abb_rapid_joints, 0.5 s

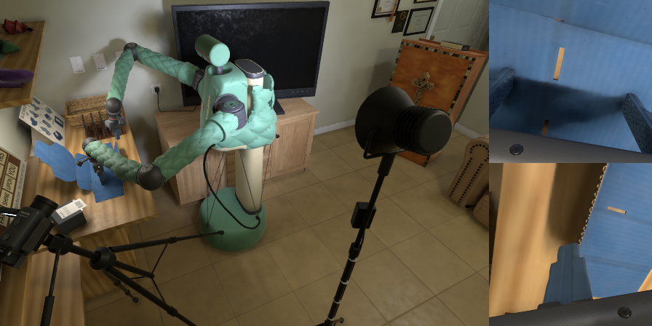R joints 111 50 -119 123 -92 68 -49, 663 -195 226, 13 4 -99, 85 51 13, 0. L joints 81 30 -91 96 81 -85 68, 792 36 135, 0 0 -100, 3 -100 0, 110. Torso joints 600. Base. Camera 621 1563 1247, -33 -72 -61, -91 41 1
T_ROB_R: MoveAbsJ [111.2,49.7,-119.2,123.2,-92.2,67.6,-49.0], vmax, fine, tool0;
T_ROB_R: g_MoveTo 0.0;
T_ROB_L: MoveAbsJ [81.4,29.8,-91.4,96.0,81.4,-84.8,68.3], vmax, fine, tool0;
T_ROB_L: g_MoveTo 109.8;
Set_torso [599.6];
Set_base [0.0,0.0,0.0];

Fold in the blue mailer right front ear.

T_ROB_R: MoveAbsJ [109.1,48.9,-123.4,122.3,-99.8,64.3,-67.6], vmax, fine, tool0;
T_ROB_L: MoveAbsJ [80.7,29.8,-91.8,95.7,80.9,-84.1,68.1], vmax, fine, tool0;
T_ROB_L: g_MoveTo 110.0;
Set_base [0.1,0.0,0.0];
